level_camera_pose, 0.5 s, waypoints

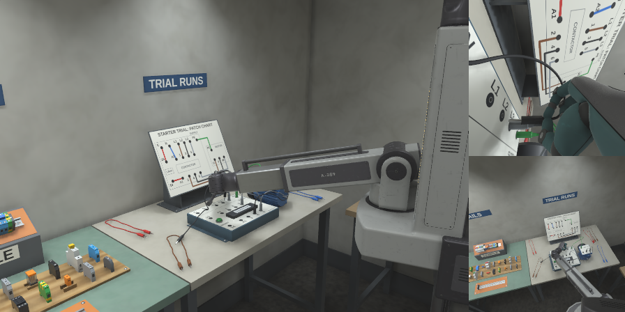R -41 563 1557, 51 59 63, -58 -31 76, 0, tips 16 40 104, 21 51 102, 7 33 76, -8 29 69, -17 31 62. Base. Camera 667, 0 26 97, 100 1 0
R490641639551559563442469576000t500500500i500500500m500500500r500500500l500500500 B500500500

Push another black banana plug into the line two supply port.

R489641639548557566446460574000t502503499i500497498r500500499l501500500
